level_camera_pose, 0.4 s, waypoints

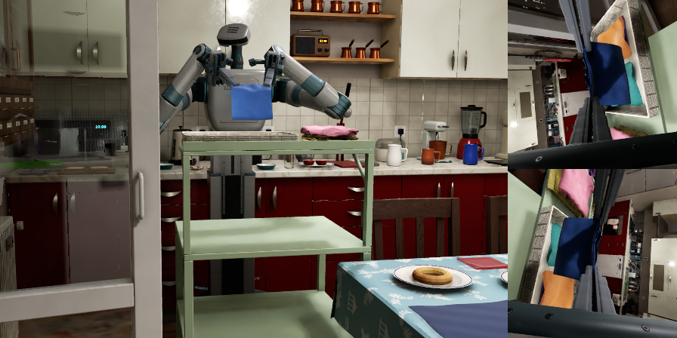R -68 -56 2103, 51 48 -72, 10 -86 -50, 3. L 48 -55 2125, -14 49 -86, -10 86 50, 3. Base. Camera 1301, 0 12 99, 100 -1 0
R483486776551548428510414450003 L512486781486549414490586550003 B500500500

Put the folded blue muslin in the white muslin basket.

R494488748551544426510412454001 L523489754487545412490588546000
